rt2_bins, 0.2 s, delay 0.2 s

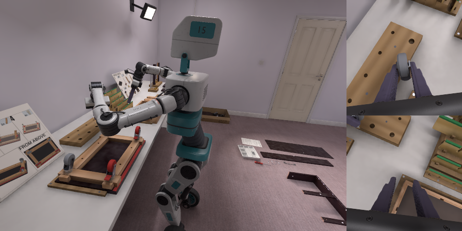R 485 -56 169, 31 15 -94, 43 -90 0, 40. L 569 178 111, 36 -35 -86, -70 -72 0, 28. Base. Camera -173 984 569, 26 -88 -39, -95 -31 6

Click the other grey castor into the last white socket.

0 128 128 128 128 128 128 176 107 141 129 128 127 100 255 128 128 128
